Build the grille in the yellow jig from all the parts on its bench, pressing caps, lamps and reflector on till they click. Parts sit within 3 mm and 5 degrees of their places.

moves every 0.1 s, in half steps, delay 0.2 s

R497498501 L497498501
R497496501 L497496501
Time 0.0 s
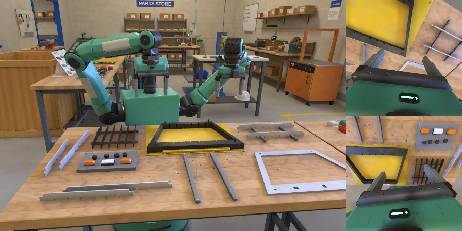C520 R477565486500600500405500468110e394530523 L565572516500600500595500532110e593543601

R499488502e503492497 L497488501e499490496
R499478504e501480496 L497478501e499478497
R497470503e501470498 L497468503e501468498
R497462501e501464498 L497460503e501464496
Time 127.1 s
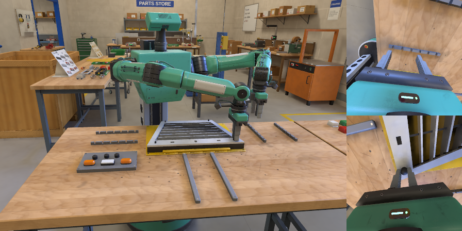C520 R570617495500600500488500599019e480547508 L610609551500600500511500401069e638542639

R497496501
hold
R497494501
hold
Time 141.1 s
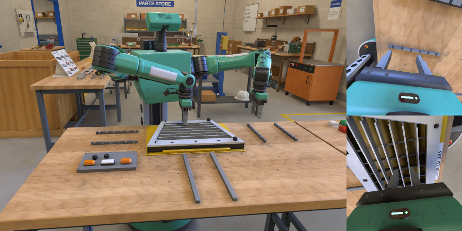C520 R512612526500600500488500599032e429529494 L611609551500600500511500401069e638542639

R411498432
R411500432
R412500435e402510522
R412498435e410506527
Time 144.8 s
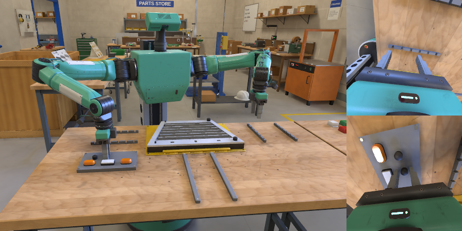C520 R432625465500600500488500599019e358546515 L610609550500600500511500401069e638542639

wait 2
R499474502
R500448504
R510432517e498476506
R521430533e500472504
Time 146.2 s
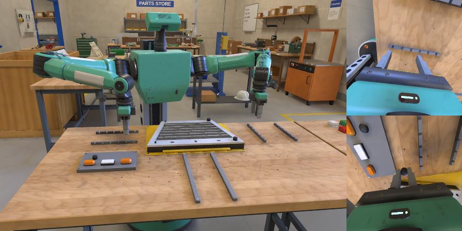C520 R451609491500600500488500599019e362538513 L610609550500600500511500401069e638542639

R560498590
R561498593
R561500593e589474464
R560500590
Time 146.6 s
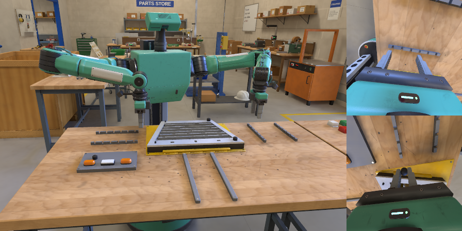C520 R464608511500600500488500599019e374533506 L610609550500600500511500401069e638542639

R561498591
R560498590
R557500587e616480482
R550502577e609482489
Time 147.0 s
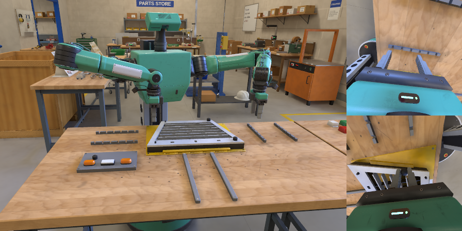C520 R478608531500600500488500599019e396528498 L610609551500600500511500401069e638542639

R534514553
R516524529
R503518512
hold
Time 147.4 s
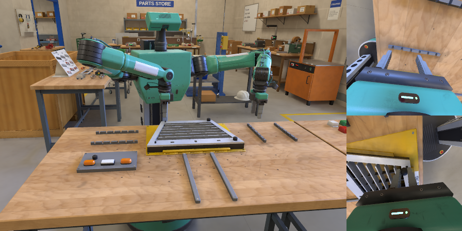C520 R489610547500600500488500599019e419524495 L611609551500600500511500401069e638542639

hold
hold
hold
hold
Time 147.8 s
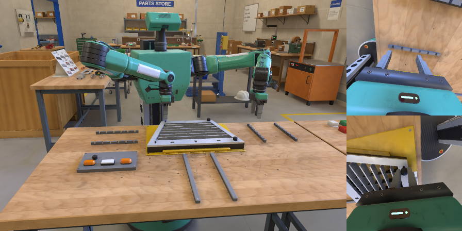C520 R490612548500600500488500599019e421526495 L610609550500600500511500401069e638542639

R496500498
R494500498
hold
hold
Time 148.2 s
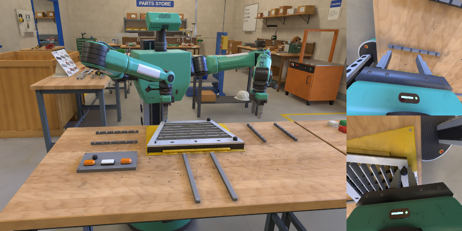C520 R490612548500600500488500599019e421526495 L611609551500600500511500401069e638542639

hold
R498508504
R498518504
R497520501
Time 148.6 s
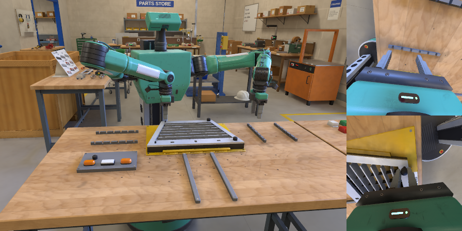C520 R489613548500600500488500599019e421526495 L611609551500600500511500401069e638542639

R498514499
R497510501
R497510501
R497506501
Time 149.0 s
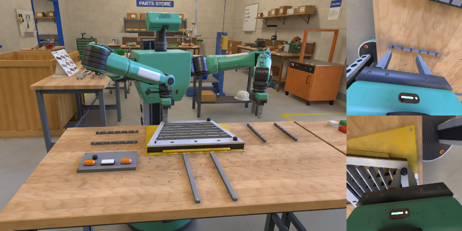C520 R489617548500600500488500599019e422529494 L611609551500600500511500401069e638542639

hold
hold
R497512501
R497520501 L497498501
R497520501
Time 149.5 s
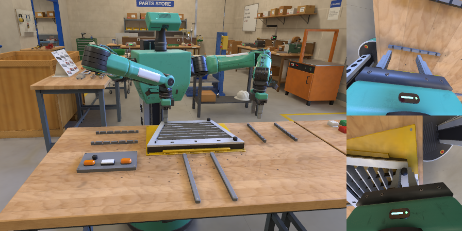C520 R489617548500600500488500599019e423529494 L611609551500600500511500401069e638542639

R497518501
R497512501
R497506501
R497502501
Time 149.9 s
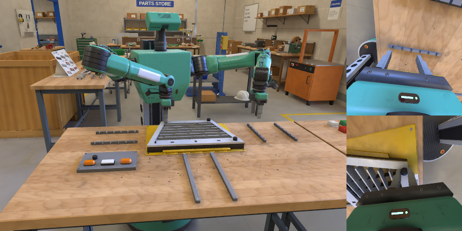C520 R490617548500600500488500599019e423530493 L610609551500600500511500401069e638542639

R497498501
R497496501
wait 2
R497496501500500500513
hold
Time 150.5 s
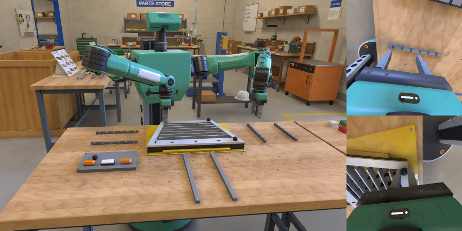C520 R490617548500600500488500599019e423530493 L611609551500600500511500401069e638542639

hold
hold
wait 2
R493482497e487484505
R486466487
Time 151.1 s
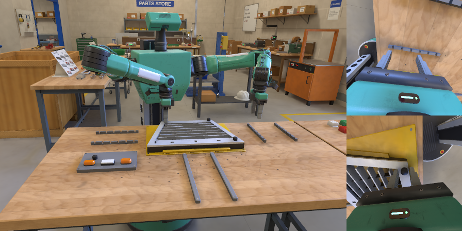C520 R490617548500600500488500599032e423529493 L611609551500600500511500401069e638542639

R469470465
R450486440
R435496423
R429500416e376516526
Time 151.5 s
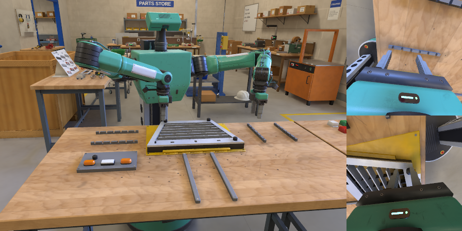C520 R485612542500600500488500599032e414526495 L611609551500600500511500401069e638542639

R429500416
R431498417
R432498415
R430500414e410522542
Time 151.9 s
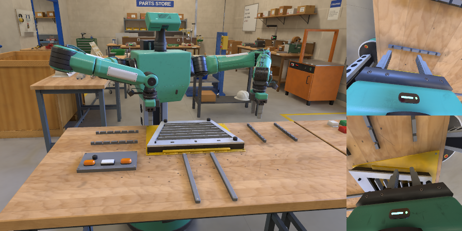C520 R470612524501600501488499599032e387530500 L610609551500600500511500401069e638542639

R430500414e421520543
R430498414e435520540
R432498415e446520536
R431498417e454522533
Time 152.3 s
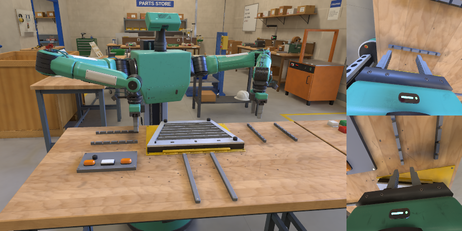C520 R455612505501600501488499599032e367536510 L610609551500600500511500401069e638542639

R432498415e464516528
R432498415
R432498415
R432500415
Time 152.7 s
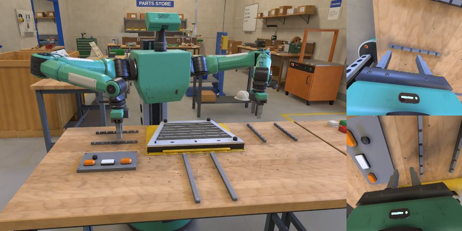C520 R440612486500600501488499599032e355540518 L610609550500600500511500401069e638542639

R435500418
R440502427e497502503
R458514450
R480524474
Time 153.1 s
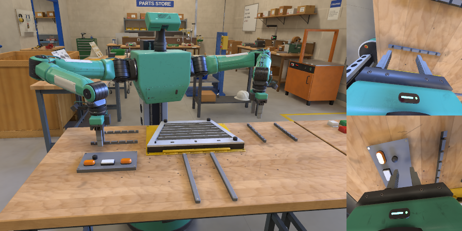C520 R425612468500600501488499599032e351543521 L610609550500600500511500401069e638542639

R492518492
R498504499
hold
hold
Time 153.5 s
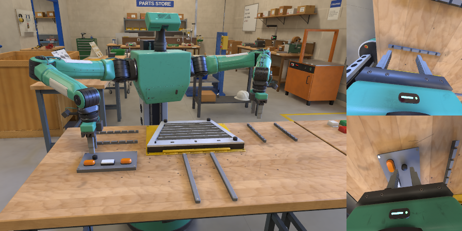C520 R420616462500600501488499599032e351544521 L610609550500600500511500401069e638542639

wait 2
R503496503
hold
R501498503
hold
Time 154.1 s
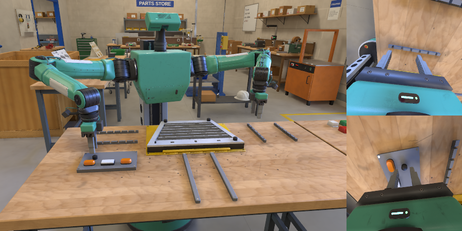C520 R421616462500600500488500599032e351544521 L610609550500600500511500401069e638542639

hold
R500518500
R502536501
R499540502
R499532502
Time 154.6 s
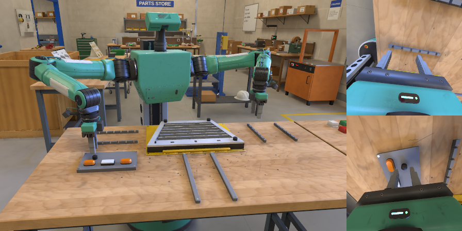C520 R421618462500600500488500599032e352544521 L610609551500600500511500401069e638542639

R499518502
hold
hold
R501498503500500500476
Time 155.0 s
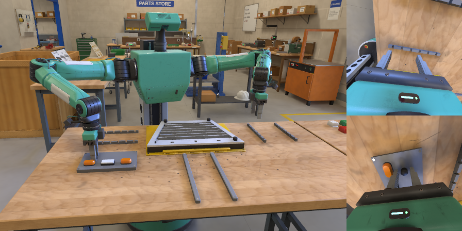C520 R421625462500600500488500599032e352546520 L610609550500600500511500401069e638542639

hold
R499498502
hold
hold
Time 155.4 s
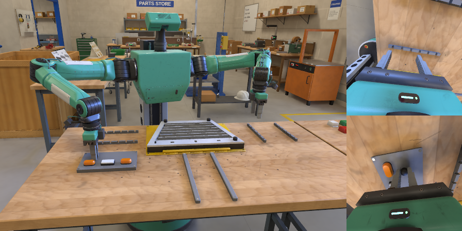C520 R421625462500600500488500599019e352546519 L610609550500600500511500401069e638542639

hold
R499474502
R501448503
R516432509e504476500
R532428516e515470491
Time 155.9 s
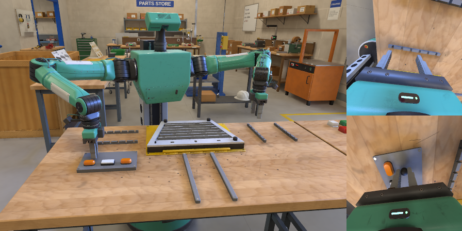C520 R421621462500600500488500599019e352546520 L610609550500600500511500401069e638542639

R561448526e529472478
R585476536e546476463
R598492539e555480456
R600496540e563480455
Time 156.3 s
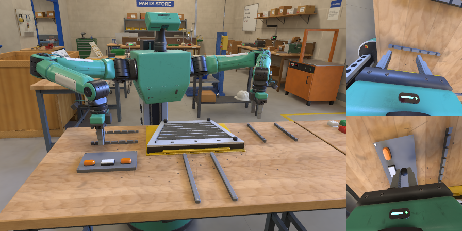C520 R431609466500600500488500599019e355541519 L610609551500600500511500401069e638542639

R598498541e566480456
R599500544e573480457
R599500544e579482457
R599498542e582486459
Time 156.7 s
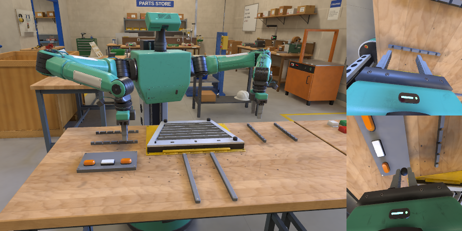C520 R456609476500600500488500599019e371535507 L610609550500600500511500401069e638542639

R593498537e580488464
R583502535e578490470
R556514526
R527524514
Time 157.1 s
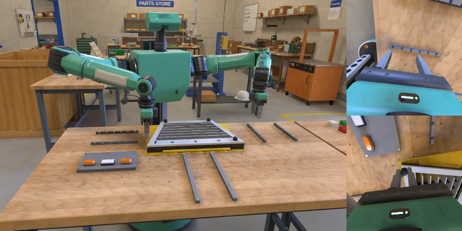C520 R475609483499600500488500599019e385532501 L610609550500600500511500401069e638542639

R508518506
R499506502
hold
R497498501
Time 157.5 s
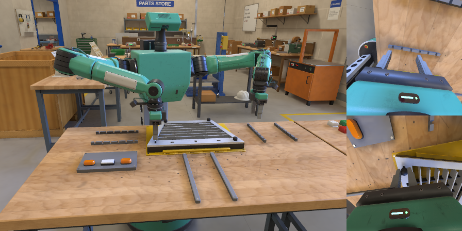C520 R481613485500600500488500599019e393533497 L610609550500600500511500401069e638542639

hold
hold
hold
R496498500
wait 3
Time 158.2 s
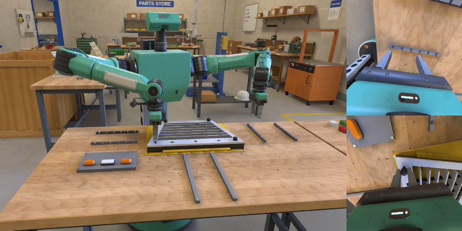C520 R481613485500600500488500599019e392533498 L610609551500600500511500401069e638542639

R499508502
R499518502
R500520500
R497514501
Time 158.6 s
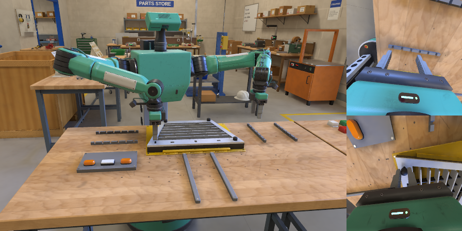C520 R481613485500600500488500599019e392533497 L610609551500600500511500401069e638542639

R497512501
R497510501
hold
hold
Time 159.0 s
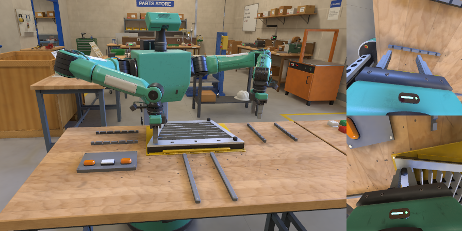C520 R481617485500600500488500599019e393535497 L610609551500600500511500401069e638542639

R497512501
R497518501
R497518501
hold
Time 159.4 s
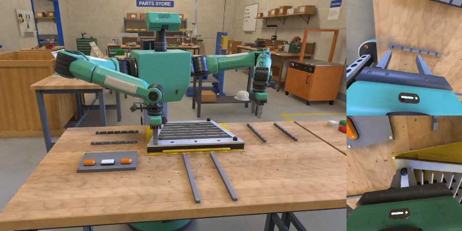C520 R481618485500600500488500599019e393535497 L610609551500600500511500401069e638542639

R497512501
R497506501
R497500501
R497498501
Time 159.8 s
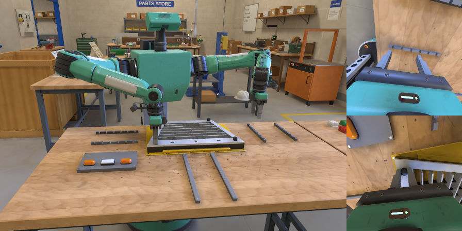C520 R481618485500600500488500599019e393535497 L610609551500600500511500401069e638542639

R497496501
hold
hold
R497496501500500500513
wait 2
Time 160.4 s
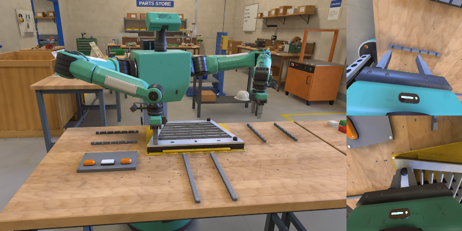C520 R481618485500600500488500599019e393535497 L611609551500600500511500401069e638542639

hold
hold
hold
R496482498500500500503
R491466492
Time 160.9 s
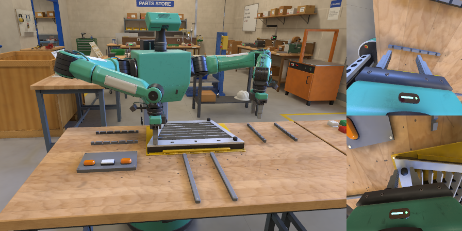C520 R481617485500600500488500599032e393535497 L610609551500600500511500401069e638542639

R474470474e481488509
R458484456e471496512
R445494440e462508512
R436498432e462512512
